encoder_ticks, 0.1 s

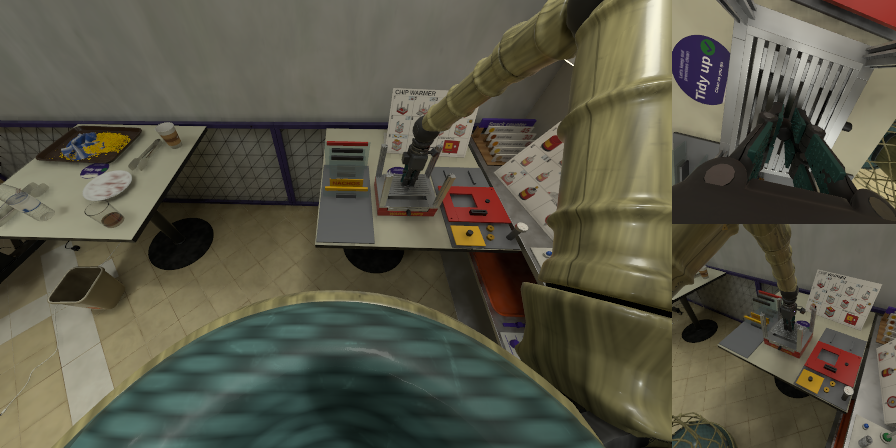R joints 123 15 9 90 -26 -36 -75, 817 -289 116, 0 1 -100, -100 2 0, 14. Torso joints 679. Base. Camera 124 0 767, 58 1 -81, 1 -100 0
3443,2218,2147,3069,1751,1638,1191,14,679,0,0,2048

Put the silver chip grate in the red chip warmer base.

3435,2217,2146,3067,1750,1644,1191,0,679,0,0,2048
